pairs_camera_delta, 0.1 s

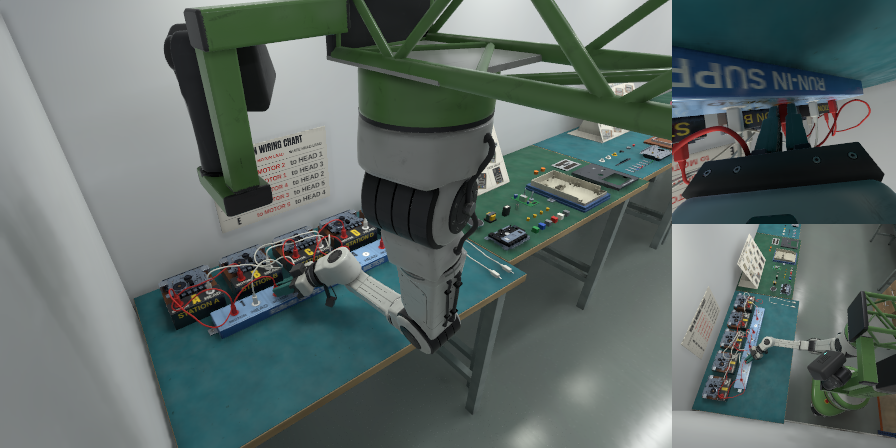R -163 189 1143, -80 36 47, -24 52 -82, 12. Base. Camera 812, -5 -84 -53

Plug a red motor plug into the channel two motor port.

position x=+0 y=+1 z=+1 rotation rx=+0.3 ry=+0.3 rz=-0.6 grip=+14 | base forward=+0 left=+0 turn_left=+0.0
